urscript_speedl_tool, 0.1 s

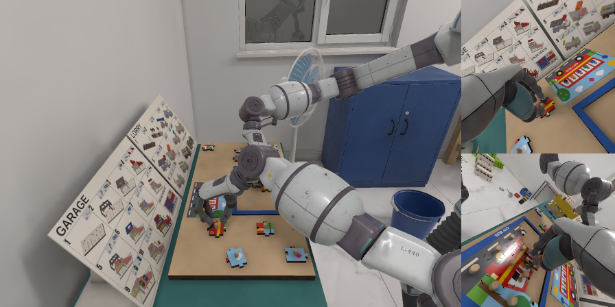R 74 586 846, -15 97 -18, 17 -16 -97, 0, tips 21 47 154, 34 67 155, 9 68 155. L -59 579 629, -4 100 1, 99 4 -16, 18, tips 22 -39 153, 34 -77 155, 9 -77 154. Base. Camera 1451, -2 50 87, 100 3 0

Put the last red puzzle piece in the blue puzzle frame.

speedl(in_tool([0.002, -0.001, 0.010, 0.00, 0.00, 0.00]), a=5) # right
rq_move(255) # right
set_thumb([0.000, 0.000, 0.000]) # right
set_index([0.000, 0.000, 0.000]) # right
set_middle([0.000, 0.000, 0.000]) # right
speedl(in_tool([0.000, 0.001, 0.015, 0.00, 0.00, 0.00]), a=5) # left
rq_move(216) # left
set_thumb([0.000, 0.000, 0.000]) # left
set_index([0.000, 0.000, 0.000]) # left
set_middle([0.000, 0.000, 0.000]) # left
set_base([0.000, 0.000, 0.00])
